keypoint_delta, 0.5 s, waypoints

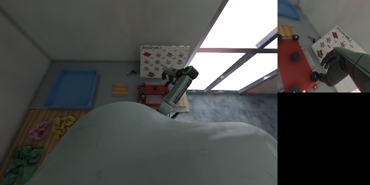R 233 748 491, 0 100 0, -48 0 88, 27, tips 19 38 147, 30 84 150, 8 84 150, -13 48 80. Base. Camera 1699, 0 89 45, 100 0 0

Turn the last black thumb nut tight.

R466502485506500489493500512t501487502r500500500 B500500499
